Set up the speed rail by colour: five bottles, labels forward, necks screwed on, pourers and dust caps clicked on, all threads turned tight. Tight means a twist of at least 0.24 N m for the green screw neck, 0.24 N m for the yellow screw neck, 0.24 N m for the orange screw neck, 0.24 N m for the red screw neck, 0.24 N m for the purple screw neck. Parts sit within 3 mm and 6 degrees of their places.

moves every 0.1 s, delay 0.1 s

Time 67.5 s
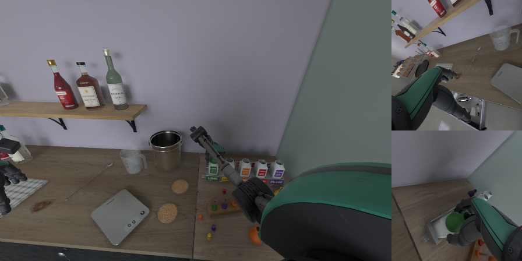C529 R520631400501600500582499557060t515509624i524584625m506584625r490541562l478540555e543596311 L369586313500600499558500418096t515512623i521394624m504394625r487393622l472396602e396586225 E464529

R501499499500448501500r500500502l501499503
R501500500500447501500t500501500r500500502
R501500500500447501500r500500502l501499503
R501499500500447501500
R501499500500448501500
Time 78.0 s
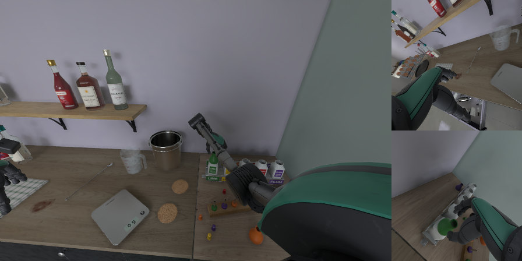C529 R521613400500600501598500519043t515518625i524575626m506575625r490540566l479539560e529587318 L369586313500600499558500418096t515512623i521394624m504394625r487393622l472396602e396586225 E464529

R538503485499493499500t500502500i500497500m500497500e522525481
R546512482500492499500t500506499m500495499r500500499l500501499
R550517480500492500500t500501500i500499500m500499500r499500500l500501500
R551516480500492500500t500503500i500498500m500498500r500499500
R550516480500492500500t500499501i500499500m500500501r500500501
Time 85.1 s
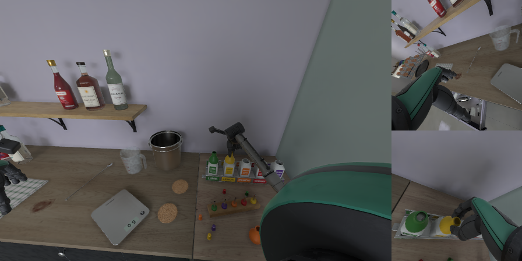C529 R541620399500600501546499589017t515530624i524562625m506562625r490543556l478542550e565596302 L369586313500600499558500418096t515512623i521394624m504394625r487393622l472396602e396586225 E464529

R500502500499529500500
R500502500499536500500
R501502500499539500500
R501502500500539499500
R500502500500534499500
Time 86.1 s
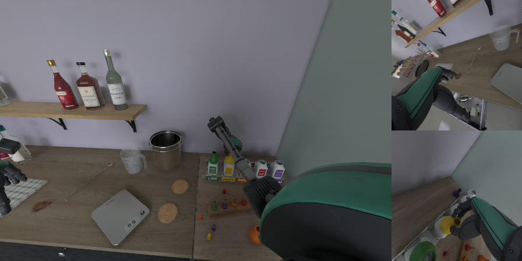C529 R542620399500600500597500525020t514528624i524563625m506564625r490543556l478542550e544593314 L369586313500600499558500418096t515512623i521394624m504394625r487393622l472396602e396586225 E464529

R501500499500487500500t500498500i500502500m500502500
R501500500500481500500t500495500i500506500m500506500r500499501l500499501e519506491
R500500500500475500500t501490500i500511500m500511500r500499502l501497503
R500501499500470500500t501486500i500515500m500515500r500498506l500499504
R500501499500462501500t501486500i500515500m500514500r500499504l500499503
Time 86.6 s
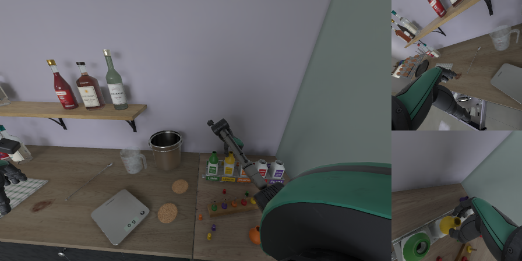C529 R542620399500600500581500559043t515518625i524575625m507576625r490541559l478540553e554596308 L369586313500600499558500418096t515512623i521394624m504394625r487393622l472396602e396586225 E464529

R501501500500455501500t500491500l501499505
R501501500500451501500r500498503l501499504
R501501500500450501500r500498503l501500504e539494482
R500501500501450501500r500499503
R500501500501449501500
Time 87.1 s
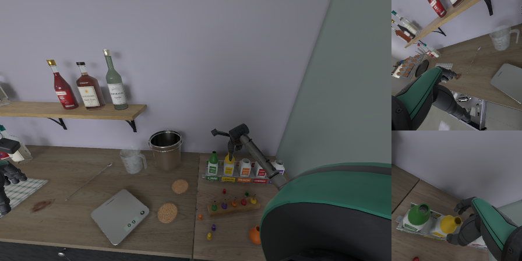C529 R541621399501600499509500600061t515509624i524584625m507584625r490539564l479539559e573594299 L369585313500600499558500418096t515512623i521394624m504394625r487393622l472396602e396586225 E464529

R501501500500449501500r500501501
R501501500500450501500r500501501
R501501501500450501500r500501501
R501502501500451501500
R501501501500458501500r500500501
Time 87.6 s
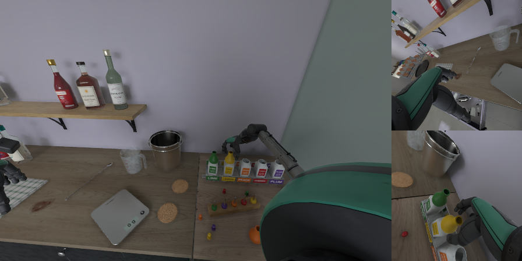C529 R542622398501600500427501569061t515509624i524585625m507584625r490540566l479539560e579585303 L369585313500600499558500418096t515512623i521394624m504394625r487393622l472396602e396586225 E464529

R501502500500467501500
R500508500500481501500
R500514499t500503500i500497500m500497500
R500518498t500505500i500495500m500495500
R501517499500500500500i500495500m500495500
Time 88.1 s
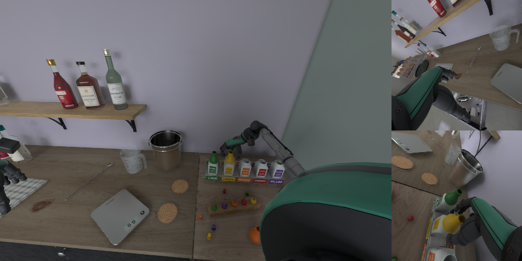C529 R542627398500600500410500543056t515511625i524582625m507582625r490540566l479539560e575583308 L369585313500600499558500418096t515512623i521394624m504394625r487393622l472396602e396586225 E464529

R500511500t500504500i500495500m500495500
Rt500504500i500495500m500495500
Rt500504500i500495500m500495500
Rt500501500i499499500m500499500
R501500499500502500500t501509499i499497500m500497499r500500499l500500499
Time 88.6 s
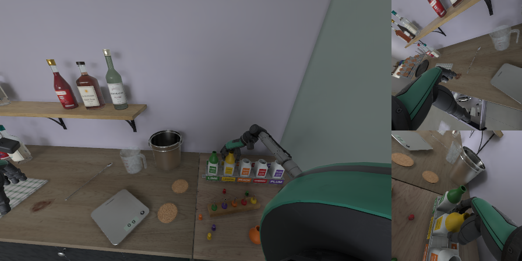C529 R542630398500600500410500543048t515514625i524576626m507577626r490540566l479539560e575584308 L369585313500600499558500418096t515512623i521394624m504394625r487393622l472396602e396586225 E464529

R501500499500512500500t501517497i499493499m500493498r500500497l500500497
R501500499500525500500t502521496i499490498m499490497l501500497
R500500499500539500500r500500497e510515475
R500500499500548500500t502521496i499488498m499487497r500500497l501501498
R500500499500551500500l500500498
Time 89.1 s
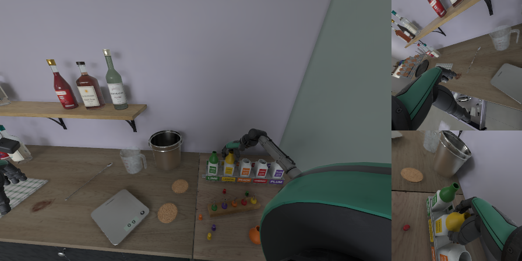C529 R542630398500600500442500581045t515517624i524576625m506577625r490540562l479540556e579590299 L369585313500600499558500418096t515512623i521394624m504394625r487393622l472396602e396586225 E464529

R499500499500552500500r500500497l500500498e489519486
R499500499500553500500m500488497l500500498
R499500499499553499500r500501497l500501498
R499500500499553499500
R498500500499553499500t501521496r500501498l500501498
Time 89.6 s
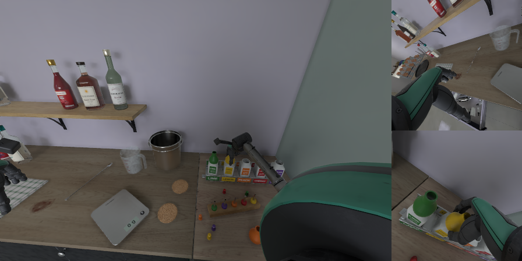C529 R542630398499600500531500595045t515516624i524576625m506577625r490541558l479540553e568599297 L369585313500600499558500418096t515512623i521394624m504394625r487393622l472396602e396586225 E464529

R498500500500553499500
R499500500499553499500
R499500500499552500500r499501499l500501499
R498500500499551500500
R498500500499544499500
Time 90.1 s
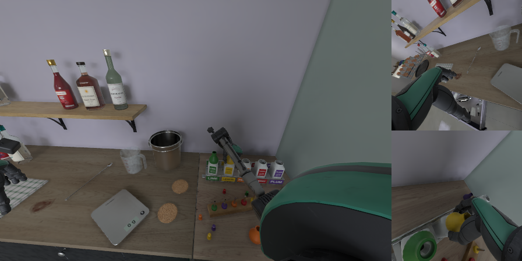C529 R542630399499600501595501532045t514516624i524576625m506577625r490542556l478542551e544597309 L369585313499600499558500418096t515512623i521394624m504394625r487393622l472396602e396586225 E464529

R498499499499535499500t501516498i499491499m500491498r500501500
R499499499499520499500t501505500i500497500m500497500
R499498499499507500500t500499500i500501500m500501500r500499500
R499498499499498500500t500499500r500499500
R499499499500493500500t500498500i500501500m500501500
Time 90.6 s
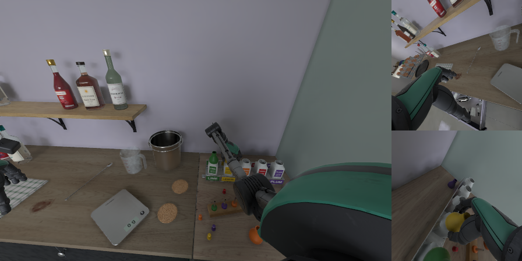C529 R541630399500600500600500501049t514515624i525578626m507579626r490541556l478542551e536591316 L369585313500600499558500418096t515512623i521394624m504394625r487393622l472396602e396586225 E464529

R500499499500487500500t500498500i500502500m500502500
R500499500500480501500t500495500i500505500m500505500r500500502l500499501
R501500500500474500500t500495500i499506500r500499504l501498503e524513485
R501501500500468500500l501498506
R501501499500458501500r500499506l500500504
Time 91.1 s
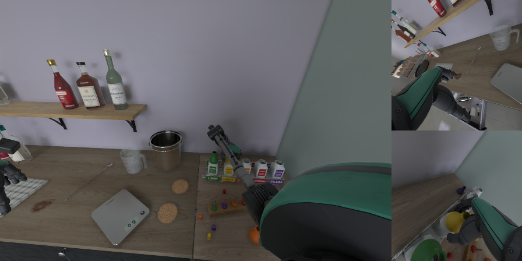C529 R541630399500600500592500539060t514509625i524584626m507584626r490540560l479540554e546597309 L369586313500600499558500418096t515512623i521394624m504394625r487393622l472396602e396586225 E464529

R501500499500449501500t501500500l500500502
R501499499500444500500r500500504l500500502
R501499499500443501500e549496477
R501500500500443501500l500500502
R501499500501444501500r500500501
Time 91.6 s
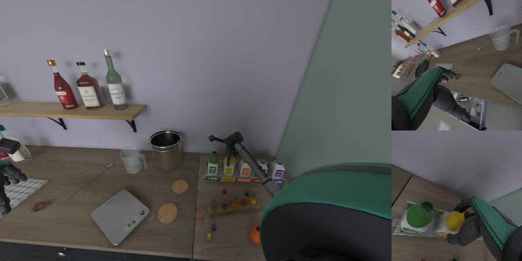C529 R541631398501600499520501598060t515509625i524584626m507584626r490540565l478540558e569598297 L369585313500600499558500418096t515512623i521394624m504394625r487393622l472396602e396586225 E464529

R501499501501444502500l501500501
R501499501500444502500
R502499501500444501500l501499501
R501499501500445501500t500502500i500498500m500497500
R501498502500452502500t500505500i500496500m500495500
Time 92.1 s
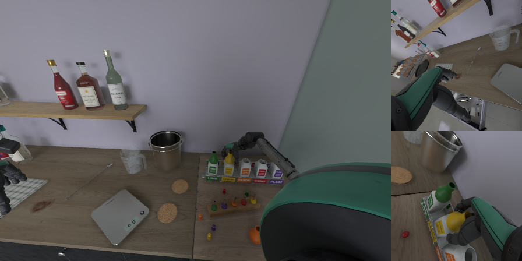C529 R541631398502600500428501570059t515510625i524584626m507583626r490540566l479539560e579587302 L369585313500600499558500418096t515512623i521394624m504394625r487393622l472396602e396586225 E464529

R501498502500463502500i500496500m500495500
R501498501500479501500t500504500i500495500m500494500
R500499500500492501500t500504500i500495500m500494500
Rt500504500i500495500m500497500
R500500499500502500500t500499500i500494500m500500499
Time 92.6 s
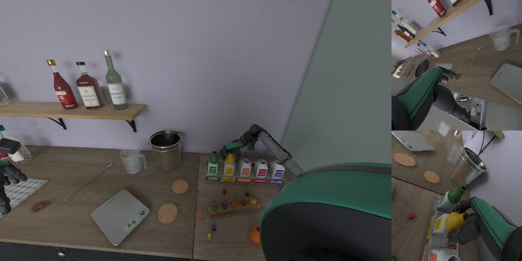C529 R542630399499600500409499540048t515514625i524577626m506577626r490540566l479539560e575583309 L369586313500600499558500418096t515512623i521394624m504394625r487393622l472396602e396586225 E464529

R500500499500513500500t500504500i500498500m500496499
R500501499500526500500t501513498i499495499m500493498r500501498l500500498
R500501499500539499500t502521496i499492498m500490497r500500497e512515475
R500500499500547499500t502522496i499490498m499489497r500500497l501500497
R500500499500551500500m499488497r500500497
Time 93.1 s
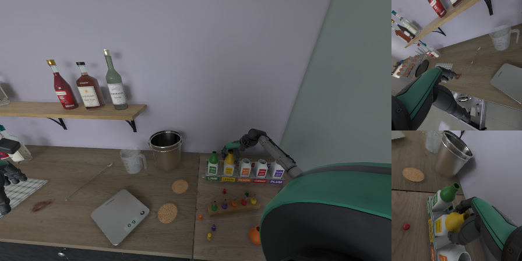C529 R542631398500600500440500580045t515516624i524576625m506576625r490540563l479539557e580588300 L369586313500600499558500418096t515512623i521394624m504394625r487393622l472396602e396586225 E464529

R500500499500552500500r500500497l501501497
R499500499500553500500r500500497e481520493
R499500499500553499500r500500497l500500498
R499500499500553499500r500501497l500500498
R499500500500553499500
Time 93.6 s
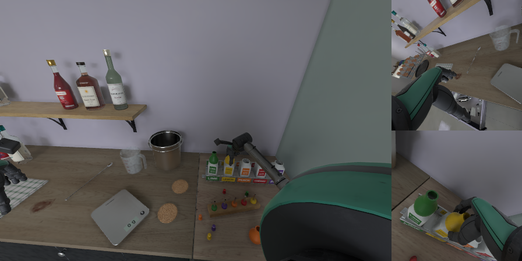C529 R541631398499600500528500596045t515516624i524576625m506576625r490540559l479540553e570597297 L369586313500600499558500418096t515512623i521394624m504394625r487393622l472396602e396586225 E464529

R499500500499553499500
R499500500499553499500t503520496r499501498l500501499
R499500500499553499500
R499500500499551499500
R499499500499544499500r500501499l500501499
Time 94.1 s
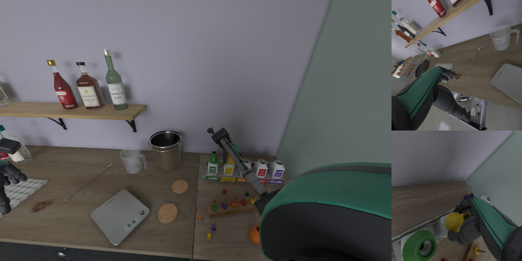C529 R542631399499600501594500534045t515516624i524576625m506576625r490541557l478541552e546597309 L369586313499600499558500418096t515512623i521394624m504394625r487393622l472396602e396586225 E464529

R498499500499535499500t501515498i499493499m500491498
R499498500499520500500t500505500i500498500m500497500
Rt500499500i500501500m500501500r500499500l500499501
R499498500499498500500t501499500i500501500
R499498499500493500500t501499500i500502500m500501500
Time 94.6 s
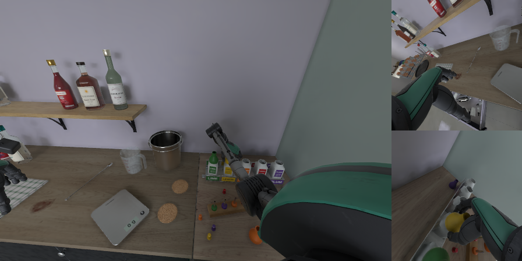C529 R542630399500600500600500504049t515514624i524578626m506578626r490541556l478541552e538591315 L369586313500600499558500418096t515512623i521394624m504394625r487393622l472396602e396586225 E464529

R499499499500487500500t501498500i500502500m500502500
R500499500500481500500t500495500i500505500m500506500r500500502l501500501
R500500500500474500500i500506500m500507499r500500504e525511486
R500501499500468500500i500504500m500504499r500501505l501499505
R501501499500458500500r500499505
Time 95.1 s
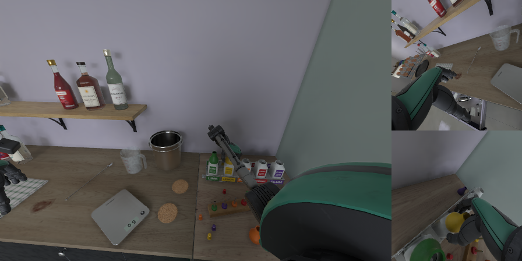C529 R541631399500600500591500541060t515510624i524584626m506585625r490541560l479540554e548597309 L369586313500600499558500418096t515512623i521394624m504394625r487393622l472396602e396586225 E464529

R501500499500450500500r500499505
R501500499500445501500l500500502
R501499499500444501500r500500502l500500502
R501499500500444501500e545487483
R501499500500444501500r500500501
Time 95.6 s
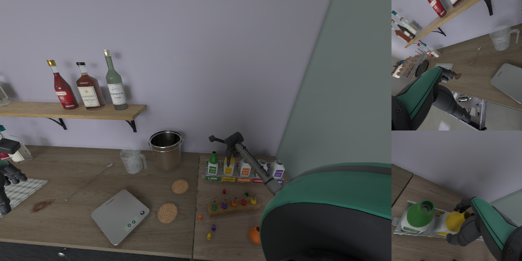C529 R541631398501600499519501598061t515509624i524584626m506585625r490540565l479540559e571597297 L369586313500600499558500418096t515512623i521394624m504394625r487393622l472396602e396586225 E464529

R501499501500444501500
R501499501501444502500
R502499501500444502500l500499501
R502499501500446501500t500503500i500498500m500497500
R501498502500454502500t500505500i500496500m500495500
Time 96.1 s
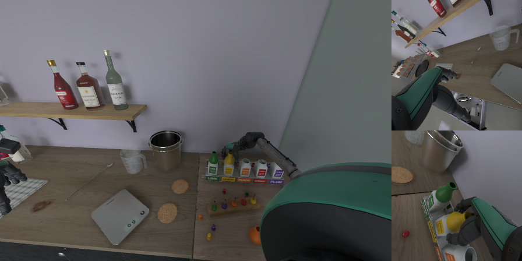C529 R541631398501600500428501569060t516510624i524584626m506584625r490540566l478539560e580585302 L369586313500600499558500418096t515512623i521394624m504394625r487393622l472396602e396586225 E464529

R501499502500463502500i500496500
R501499501500479501500t499505500i500495500m500495500
R500499500500492500500t499504500i500495500m500495500
Rt500504500i500495500m500495500
Rt500499500i500494500m500501500
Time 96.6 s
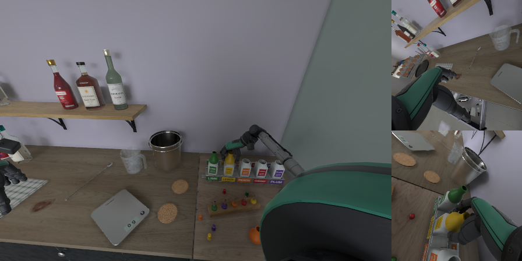C529 R542631398500600500409500540048t515514625i524577626m506577625r490540566l478539560e576582309 L369586313500600499558500418096t515512623i521394624m504394625r487393622l472396602e396586225 E464529

Rt501507499i499497499m500498499r500500499l501501499
R500500500500503500500t501516498i499494499m500494499r500500497l501501497
R501500500500514500500t502523496i499491498m500490498
R501500500500527500500t501521496r500500497l501500497
R501500499500540500500t501521496i499488498m500489497r500500497e515513474
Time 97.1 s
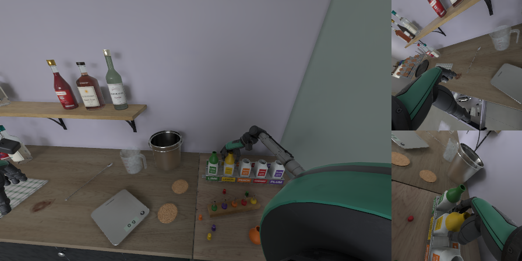C529 R542631398500600499418500557045t515517624i524576625m506577625r490540563l479540557e579584305 L369586313500600499558500418096t515512623i521394624m504394625r487393622l472396602e396586225 E464529

R501500499500548500500r500500497l500500498
R500501499500551500500t502521496r500500497l500500498e503516479
R500501500500552499500
R500501499500553499500r500501497l500501498
R501501499500553499500
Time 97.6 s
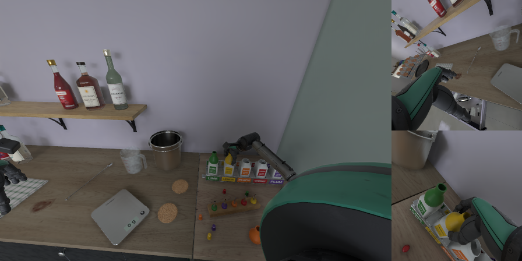C529 R542631398500600500493500600045t515517624i525576625m506577625r490540559l479540553e578592297 L369585313500600499558500418096t515512623i521394624m504394625r487393622l472396602e396586225 E464529

R501501499500553500500
R500501499500553500500r500501499l500501498
R500501499500553499500
R500501499499553499500
R500501500499553499500r499501499
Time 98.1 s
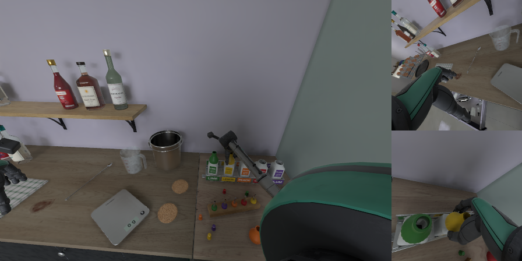C529 R542631398499600501577500564045t516517624i525576625m506577625r490541557l478541551e558598305 L369585313500600499558500418096t515512623i521394624m504394625r487393622l472396602e396586225 E464529

R500500500499550499500
R500500499499543499500
R500500499500533500500t501515498i498492499m500492499
R500499499500518500500t500504500i499498500m500498500
Rt500499500i500501500m500501500
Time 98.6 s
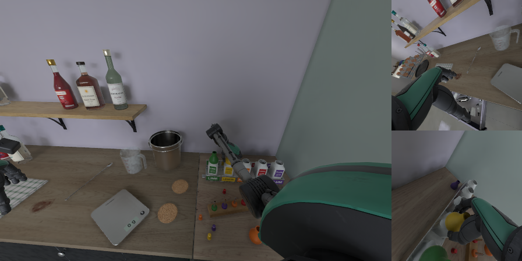C529 R542631398500600500600500503046t516516625i524577626m506577625r490542556l478541551e540591315 L369586313500600499558500418096t515512623i521394624m504394625r487393622l472396602e396586225 E464529

R500499499500497500500t500499500i500501500m500501500
R500499499500492500500t500499500i500502500m500502500
R500500500500486500500t500498500i500502500m500502500
R500500500500480500500t500494500i500506500m500506500r500500502l500499501
R500500500500474500500t499495500r500500504l500499504
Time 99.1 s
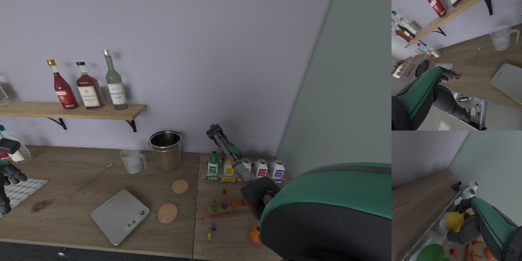C529 R542631398500600500598500520054t516512625i525581626m506581625r490542557l478541551e544594312 L369586313500600499558500418096t515512623i521394624m504394625r487393622l472396602e396586225 E464529

R500499501500467500500i499504500r500499503l500499503e532510483
R500500500500458500500r500498506l501499505
R501500499500450501500r500499505l500500503
R501499499500446501500r500500505l500500503
R501498500501445501500r500500502
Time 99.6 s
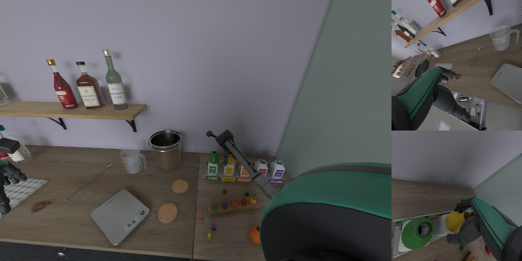C529 R541631398500600499556501583061t515509625i524584626m506584625r490540565l478540557e564598301 L369585313500600499558500418096t515512623i521394624m504394625r487393622l472396602e396586225 E464529

R501499500501445501500r500500501l501500501e544486483
R501499500500445501500t500501500l501500501
R501499500500445501500
R501499501500445502500
R501498501500445502500l500499501
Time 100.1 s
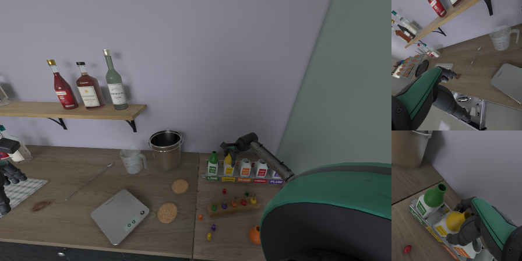C529 R541631398501600499461501592060t515509625i524584626m506584625r490540566l479540559e581588298 L369585313500600499558500418096t515512623i521394624m504394625r487393622l472396602e396586225 E464529

R502498502501447502500t500503500i500497500m500497500
R501498501501455502500t500504500i500495500m500495500
R501498501500465501500t500504500m500495500
R500498500500480501500t500504500i500495500m500495500
Rt500504500i500495500m500495500
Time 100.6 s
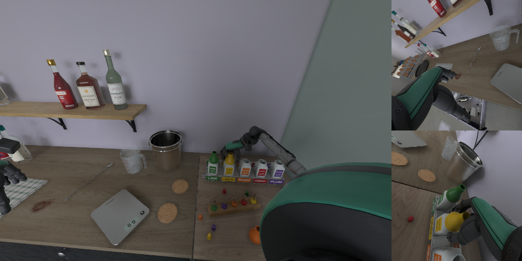C529 R542631398500600500411500545051t515514625i524579626m506579625r490540566l478539559e578582308 L369585313500600499558500418096t515512623i521394624m504394625r487393622l472396602e396586225 E464529

Rt500504500i500495500m500495500
R501500500500503500500t500501500i500499500m500499500
R501501500500514499500t500510499i499496499m500497499r500500499l501500499
R500501500500527499500t501518497i499492499m500493498r500500497l501500497
R500501499500540500500t502521496i499490498m500490497e514510476
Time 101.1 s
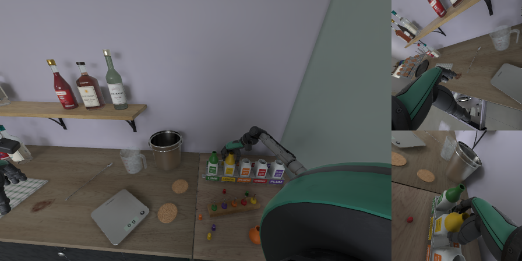C529 R542631398500600500420500561046t515516624i524577625m506577625r490540564l479539558e581583304 L369585313500600499558500418096t515512623i521394624m504394625r487393622l472396602e396586225 E464529

R500500499500548500500r500500497l501500497
R499500499500552500500t502521496i499487498m500488497r500500497
R499501499500552500500l501501498e490518490
R499501500500553500500r500500497l500500498
R499500500500553499500
